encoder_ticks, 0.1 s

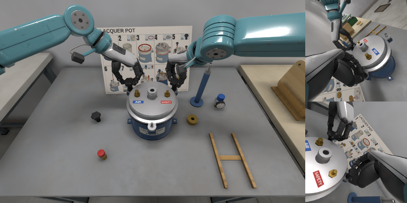R joints 117 34 -108 107 69 -55 58, 556 -83 944, 0 -1 -100, 90 43 0, 26, tips 14 26 124, 24 67 125, 4 68 125. L joints 98 33 -83 82 109 -65 -40, 556 85 943, 0 0 -100, -10 100 0, 26, tips 15 -25 124, 25 -66 125, 4 -67 125. Torso joints 231. Base. Head 0 50. Camera 176 0 1280, 64 0 -77, 0 -100 0
3377,2435,823,3264,2830,1428,2703,26,14,26,124,24,67,125,4,68,125,3163,2423,1102,2983,3293,1307,1596,26,15,-25,124,25,-66,125,4,-67,125,231,0,0,2048,2047,2618

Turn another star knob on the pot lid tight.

3377,2374,830,3268,2763,1260,3003,11,20,62,109,20,45,117,5,54,120,3147,2330,1146,2804,3373,1124,1288,11,18,-64,107,20,-42,116,5,-53,120,231,0,0,2048,2047,2617
